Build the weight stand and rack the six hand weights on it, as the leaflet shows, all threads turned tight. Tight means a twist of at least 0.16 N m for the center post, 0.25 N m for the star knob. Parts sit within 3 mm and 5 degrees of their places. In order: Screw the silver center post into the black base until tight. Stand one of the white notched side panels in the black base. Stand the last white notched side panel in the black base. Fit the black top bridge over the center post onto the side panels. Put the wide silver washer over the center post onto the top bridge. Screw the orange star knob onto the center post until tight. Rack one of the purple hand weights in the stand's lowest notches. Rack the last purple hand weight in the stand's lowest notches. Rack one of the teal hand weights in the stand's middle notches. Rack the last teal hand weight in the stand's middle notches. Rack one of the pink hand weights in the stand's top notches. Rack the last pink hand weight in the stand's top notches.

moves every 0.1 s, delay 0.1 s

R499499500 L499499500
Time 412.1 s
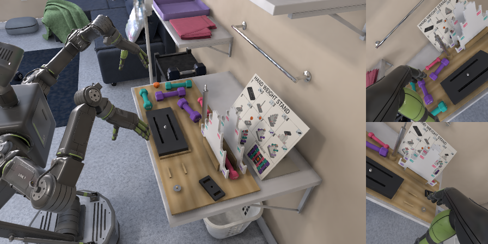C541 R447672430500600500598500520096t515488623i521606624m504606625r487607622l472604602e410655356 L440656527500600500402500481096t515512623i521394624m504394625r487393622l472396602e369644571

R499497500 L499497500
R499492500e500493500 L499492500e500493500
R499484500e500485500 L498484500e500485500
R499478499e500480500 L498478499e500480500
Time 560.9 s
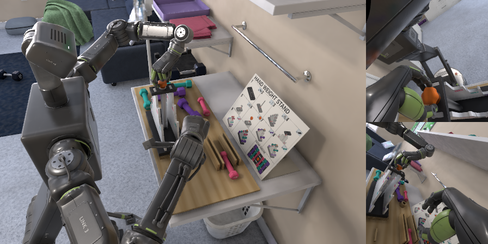C541 R502649405508588547515453587035t515522624i524572625m506572625r490540566l479539560e464638296 L474660501500600500582500558037t516479624i525428626m506427625r490457556l478458551e427618535

L497499502500447499500i500497500m500498500r500501501l500500501
L497499501500446500500t499501500r500502504l500502504
L498500500499446500500i499499500l501503504e454508515
L499499499500446499500r500501507l500501504
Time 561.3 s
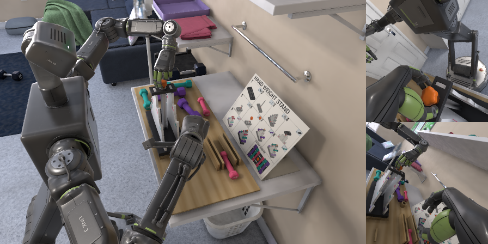C541 R502649406508588547515453587035t515522624i524572625m506572625r490540566l479539560e464637296 L474660502499600501522499598044t516482624i525423626m506423625r490458557l478459552e412619541

L499498499500446499500t500501500r500501505l500500502
L498498499499448499500r500501504l500500502e460510506
L498499499499451499500r500500502
L499499499500453500500r500500502l501500502
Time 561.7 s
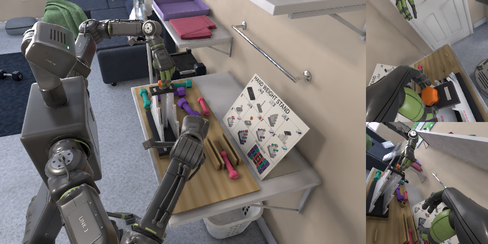C541 R502649405508588547515453587035t515522624i524572625m506572625r490540566l479539560e464638296 L474661502499600500444499583045t515483624i524423626m506423625r490460564l478460556e393623546

L499499499500454500500
L500499499500455500500l500500502e491494499
L499499499500455500500
L499498499500455500500
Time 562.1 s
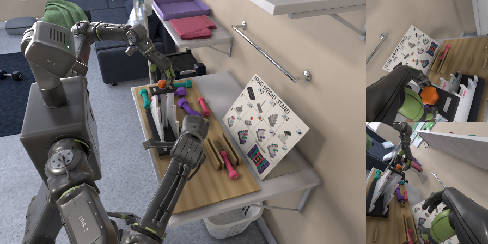C541 R502649406508588547515453587035t515522624i524572625m506572625r490540566l479539560e465637296 L473661502499600500404499527045t515483624i524423626m506423625r490460566l479460558e385624546

L500499499500454500500l501500501
L500499499500452499500
L500499499500449499500
L500499499500447500500
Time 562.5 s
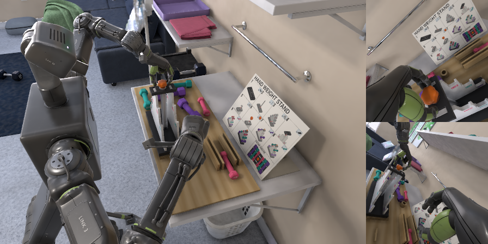C541 R502649405508588547515453587035t515522624i524572625m506572625r490540566l479539560e465637296 L474661502500600500409500458045t515483624i524423626m506423625r490460566l479461559e393614543

L500499499500447500500t500490500i500510500m501510500
L499499499500446500500t500488500i500513500m501512500e546471470
L499499499500454500500t500488500i500512500m500511500
L498499499500475501500t501497499i499501499m499501499
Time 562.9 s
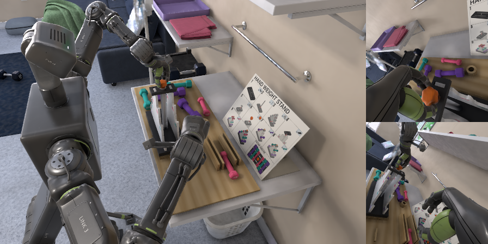C541 R502649405508588547515453587035t515522624i524572625m506572625r490540566l479539560e465637296 L474660501501600500467500405035t515479625i524429626m507428626r490460566l479461559e413599532

L498500499499493501500t503491497i498502498m499503497r500500498l500500498
Lt504486496i498505497m500506496r500500497
L498499500t502491498i499505499m500505498l500500497
Lr500500497
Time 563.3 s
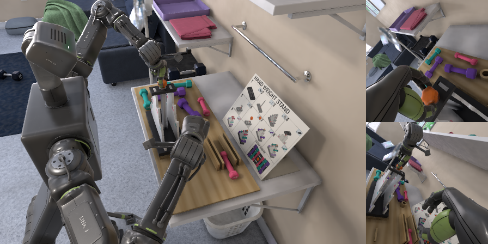C541 R502649405508588547515453587035t515522624i524572625m506572625r490540566l479539560e464637296 L474660501500600500489501401035t515477624i524428626m506428626r490460565l479460558e418597528

Lt501491498i499506499m500505498r500500497l501499498
Lt501493499i499505499m500504499l501499498
L499498499r500500497l500499498
Ll500500498
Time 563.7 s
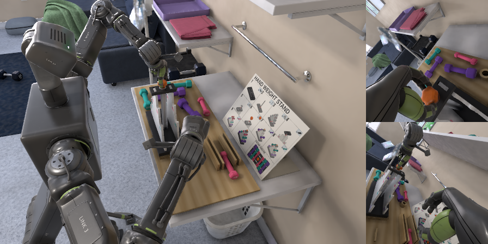C541 R502649405508588547515453587035t515522624i524572625m506572625r490540566l479539560e464637296 L474660501500600500489500401034t516477624i524428626m506428625r490460561l479460555e418597528

Lr500499497l500500498
hold
L499499499500501500500t500493499l500499498
L499499500500518500500t500492498m500505498r499499498
L499499500500540500500t500491498i499506499m500506498e469515522
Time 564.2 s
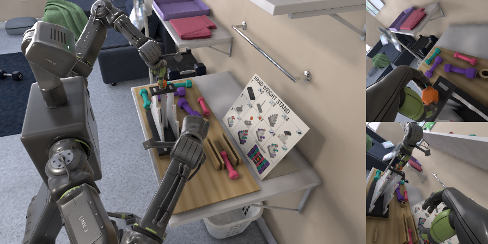C541 R502649405508588547515453587035t515522624i524572625m506572625r490540566l479539560e464637296 L474660501500600500488500401034t515477624i524428626m506428625r490459558l479459552e418597528

L498499500499551500500t501489498i499507499r500499499
L498499500499553500500r500498499e454533529
L499499500500553499500m500507498
L499499500500552499500i500507498
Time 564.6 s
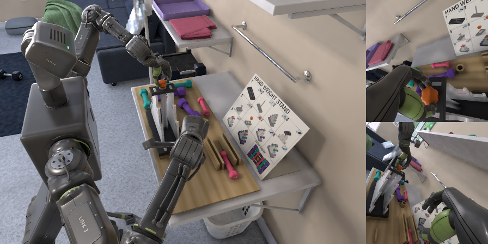C541 R502649405508588547515453587035t515522624i524572625m506572625r490540566l479539560e464638296 L474661501499600499427499431034t515477624i523428626m506428625r490458556l478459551e402607539

L499499500500549500500t500492498i500505499m500505499
L499499499500547500500t500493498i500504499m501504499e476525507
L499499499500545500500
L499499500500545499500t500490498
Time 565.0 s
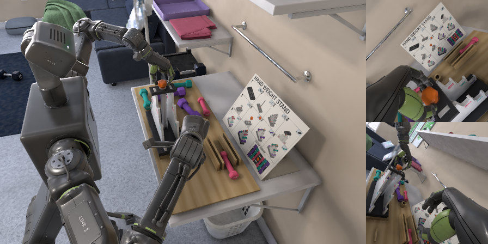C541 R502649406508588547515453587035t515522624i524572625m506572625r490540566l479539560e465638296 L474661501499600499400499500034t515478624i524429625m506429625r490457556l478458551e388622545

L499499500500545499500i499505499
L499499500501547500500t500488498m500505499e517508502
L499499499501550500500t500488498i499506499
L499499500500552500500t499490498i499505499
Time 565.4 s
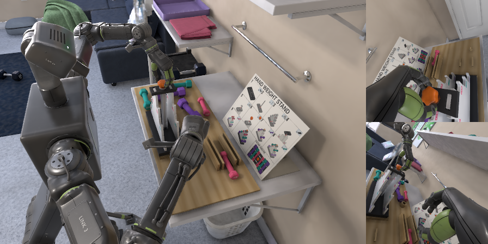C541 R502649406508588547515453587035t515522624i524572625m506572625r490540566l479539560e465637296 L474661502499600500417500556034t516478624i524429625m506428625r490457556l478458551e389627546

L499499500500554499500t499492498i499504499m500504498
L499499499500554499500t499491498i499505499m500505498
L499499499500554500500t499489498i499506499
L499498500501554500500t499488498e548493485
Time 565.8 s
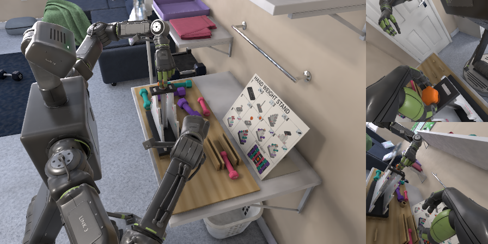C541 R502649405508588547515453587035t515522624i524572625m506572625r490540566l479539560e464637296 L474661502500600500492500600034t516478624i524428625m506428625r490457556l478458551e405626545

L500498500501554500500t499490498e544491482
L499499499501551500500t500496499i500503499m500502499
L499499499501546500500t500501500i500499500m500499500e533488481
L499498500501528500500t500503500i500497500m500497500e516477485
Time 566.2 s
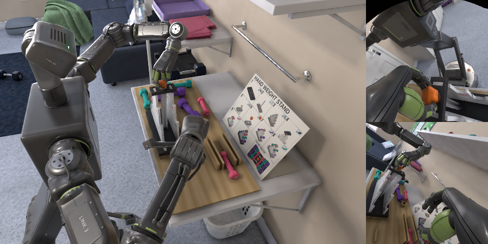C541 R502649405508588547515453587035t515522624i524572625m506572625r490540566l479539560e464637296 L474661502500600499566500575034t516477624i524428625m506428625r490457556l478458551e424624538

L499498500502490500500t499504500i500496500m500496500e493482498
L498499501502459500500
L497499502500448500500e464502517
L497499502500447500500t499502500r500502504l500501502
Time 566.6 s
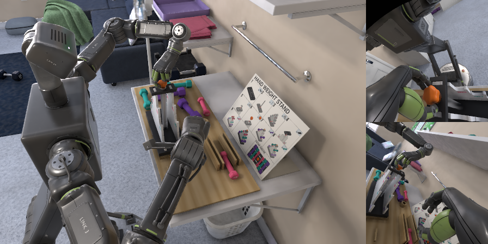C541 R502649405508588547515452587035t515522624i524572625m506572625r490540566l479539560e464638296 L475660501500600501561500579042t516481624i524424625m506424625r490457556l478458551e422618537

L497499501500446500500l500502505
L498500500500446500500r500502507l500501504e453508513
L498499499500446499500r500500504
L498499499500448499500r500500502l500500502
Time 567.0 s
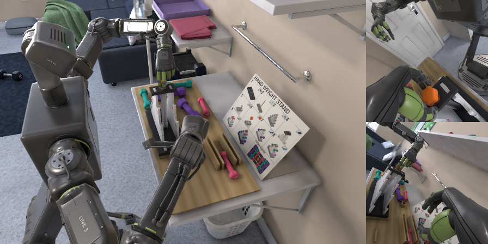C541 R502649406508588547515453587035t515522624i524572625m506572625r490540566l479539560e464638296 L474661502499600500485500599044t515483624i524424625m506424625r490459560l478460555e403620544

L498499499500451500500r500500502
L499499499500453500500e476504501
L500499499500454499500r500500502l501500502
L499499499500455499500r500500502
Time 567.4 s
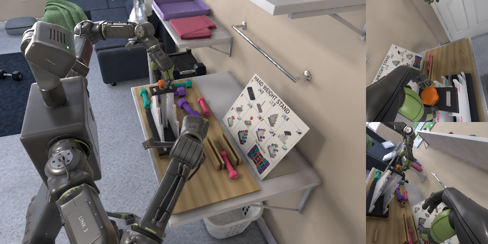C541 R502649405508588547515453587035t515522624i524572625m506572625r490540566l479539560e464638296 L474661502499600500421499561044t515483624i524424625m506424625r490459564l478460557e388624546

L499499499499455500500e498490498
L499498499499455500500l500500501
L499498499500455500500l500501501e520479494
L500499499500452500500
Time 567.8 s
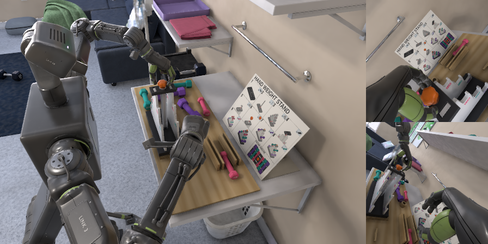C541 R502649406508588547515453587035t515522624i524572625m506572625r490540566l479539560e465637296 L474661501500600499400500505044t515483624i524424625m506424625r490459565l479460559e387620545

L500499499500449500500
L500499499500448500500
L500499499500447500500t500493500i500507500m500506500e547462472
L500499500500446501500t500488500i500512500m500511500
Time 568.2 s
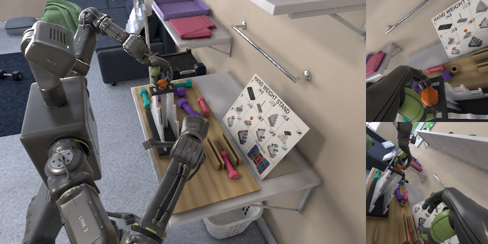C541 R502649406508588547515453587035t515522624i524572625m506572625r490540566l479539560e465637296 L474661501500600499423500436044t515483624i524424625m506424625r490459566l478461559e402607539

L499499500500451500500i500512500m500511500e539476470
L498499499500470500500t501499500i499499500m500500499
Lt502494498i499500499m500502498r500500499l501500498
Lt503488497i498503498m500506497r500500497
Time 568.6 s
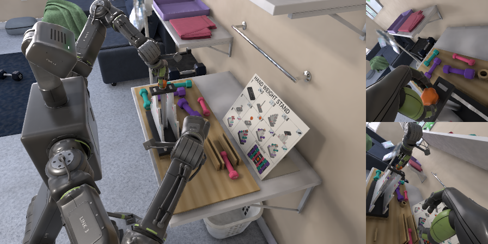C541 R502649405508588547515453587035t515522624i524572625m506572625r490540566l479539560e464637296 L475660501501600500485501401034t514478625i525431626m506428626r490459566l478461559e417596528

Lt502488497i499506498l501499497
L498499500500505500500t501487497i499508498m499509497r500500497
L498499500500525500500m499509498r500500497l501500497
L497499500500544501500l500500498
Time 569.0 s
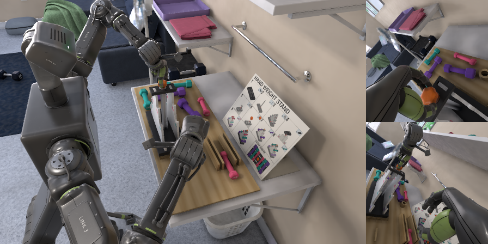C541 R502649405508588547515453587035t515522624i524572625m506572625r490540566l479539560e464637296 L474661501501600500486500401034t516477624i524429625m506427625r490459563l479460556e417597528

L497499501500552500500r500500497l500500498
L497500501499554500500l500500498e453536528
L497500500499553500500t499488498r500499497l500499498
L498500500500551500500
